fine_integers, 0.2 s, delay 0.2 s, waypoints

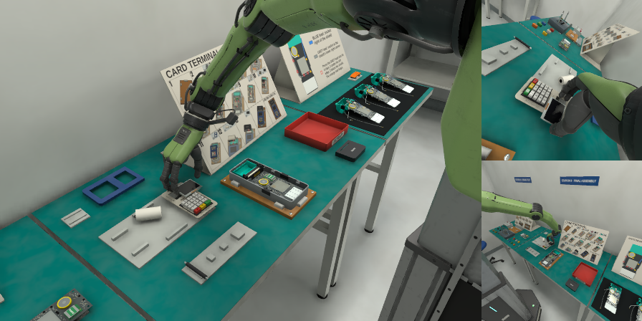R 75 -626 861, 0 -1 -100, 99 16 0, 63, tips 15 8 125, 24 86 126, 6 86 125, -10 41 66. Base. Camera 455 33 1443, -53 -63 -57, -76 65 0
7465,-62625,86086,20375,23872,-127,6264,1495,823,12463,2363,8588,12584,644,8587,12527,-953,4055,6626,0,0,0

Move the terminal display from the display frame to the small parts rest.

7465,-62625,85486,20370,23914,-96,6247,1511,816,12475,2360,8609,12584,640,8570,12529,-951,4054,6654,2,-1,4
